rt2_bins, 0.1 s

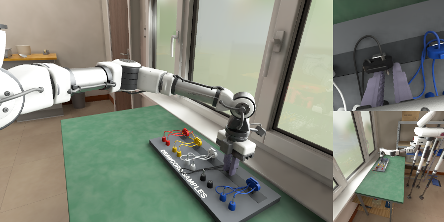R 793 -126 51, -1 1 -100, -12 -99 -1, 15. Base. Camera 319 -412 452, 55 75 -37, 81 -58 3

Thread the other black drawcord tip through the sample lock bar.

0 128 128 128 128 128 128 221 128 128 128
